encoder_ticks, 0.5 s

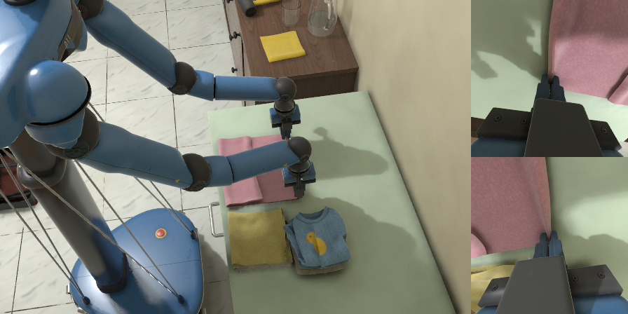R joints -16 32 50 -1 -78 -73, 607 -73 826, 7 0 -100, 100 -1 7, 6. L joints -6 29 54 0 -81 -84, 609 160 825, 5 0 -100, -100 1 -5, 6. Torso joints 755. Base. Camera 357 -878 2172, 4 58 -81, 99 -13 -5
1870,2409,2619,2035,1157,1212,6,1979,2380,2668,2044,1130,1088,6,755,0,0,2048

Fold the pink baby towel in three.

1857,2325,2850,2027,1036,1222,8,1976,2291,2899,2041,1023,1090,8,755,0,0,2048
